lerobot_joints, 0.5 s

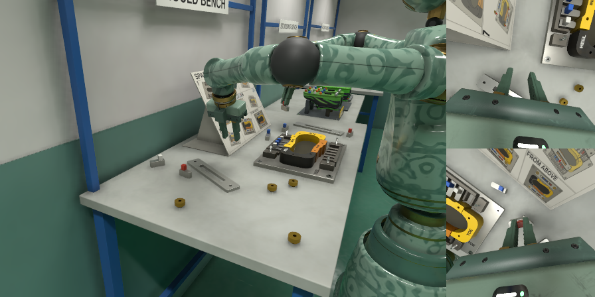R joints 116 52 -108 106 -106 78 -20, 535 -224 135, 17 19 -97, 77 -64 1, 12. L joints 108 40 -108 80 -88 80 -84, 580 199 102, -3 -33 -94, -100 8 0, 33. Torso joints 255. Base. Camera 198 1003 409, 42 -83 -37, -89 -46 3
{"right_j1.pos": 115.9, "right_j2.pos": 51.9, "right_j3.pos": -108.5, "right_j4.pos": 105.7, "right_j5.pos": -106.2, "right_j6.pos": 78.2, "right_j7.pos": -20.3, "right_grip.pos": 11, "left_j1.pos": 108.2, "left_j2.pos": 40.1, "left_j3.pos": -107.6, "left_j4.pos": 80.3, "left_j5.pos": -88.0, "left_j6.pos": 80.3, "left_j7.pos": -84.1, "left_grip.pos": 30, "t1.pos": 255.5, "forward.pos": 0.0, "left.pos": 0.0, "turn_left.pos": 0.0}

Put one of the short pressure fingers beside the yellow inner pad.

{"right_j1.pos": 114.2, "right_j2.pos": 35.2, "right_j3.pos": -105.7, "right_j4.pos": 107.5, "right_j5.pos": -100.0, "right_j6.pos": 76.2, "right_j7.pos": -34.7, "right_grip.pos": 0, "left_j1.pos": 109.9, "left_j2.pos": 30.3, "left_j3.pos": -116.7, "left_j4.pos": 50.4, "left_j5.pos": -94.3, "left_j6.pos": 92.4, "left_j7.pos": -110.3, "left_grip.pos": 30, "t1.pos": 253.3, "forward.pos": 0.0, "left.pos": 0.0, "turn_left.pos": 0.0}
